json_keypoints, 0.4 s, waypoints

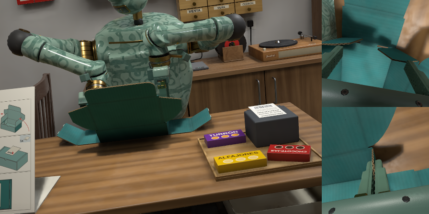R 573 -161 903, 73 -1 -68, -2 -100 -1, 2. L 529 67 942, -5 1 -100, 100 -8 -5, 110. Base. Camera 1850 63 1300, -96 -1 -28, 3 99 -13
{"right": {"points": [485.5, -159.7, 984.9, 573.3, -149.4, 903.0, 572.9, -171.8, 902.8]}, "left": {"points": [535.0, 65.3, 1061.5, 594.1, 61.8, 938.5, 464.7, 71.6, 944.7]}, "base": [0.0, 0.0, 0.000]}

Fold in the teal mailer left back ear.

{"right": {"points": [485.7, -159.7, 981.5, 572.9, -135.8, 898.6, 572.0, -186.1, 898.5]}, "left": {"points": [535.9, 66.2, 1046.4, 594.7, 62.1, 923.4, 465.3, 72.4, 929.8]}, "base": [-0.1, -0.1, 0.000]}
